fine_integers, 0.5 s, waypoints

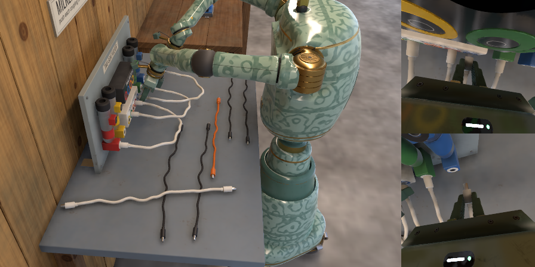R 577 -196 106, 42 -1 -91, -1 -100 0, 17. L 628 -24 81, 41 -1 -91, -2 -100 0, 17. Base. Camera 311 1288 983, 5 -77 -64, -100 -7 1
57653,-19575,10636,30622,-76,6780,1717,62801,-2412,8112,30658,-233,6558,1712,0,0,0

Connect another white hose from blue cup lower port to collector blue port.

57679,-19579,10622,30637,-77,6755,16,64607,-2427,8065,30553,-199,6867,20,-4,1,0
